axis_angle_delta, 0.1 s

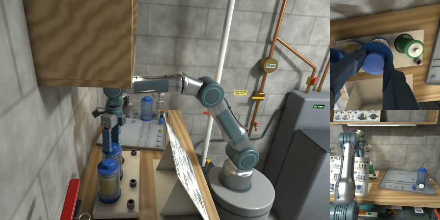R 523 372 190, 1 0 -100, 8 -100 0, 42. Base. Camera 51 1014 720, 34 -84 -42, -91 -40 7

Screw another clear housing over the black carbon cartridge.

position: -0.4 0.0 0.0; rotation: -0.01 0.01 -1.00 8.5; gripper: 3.2
base: 0.0 0.0 0.0
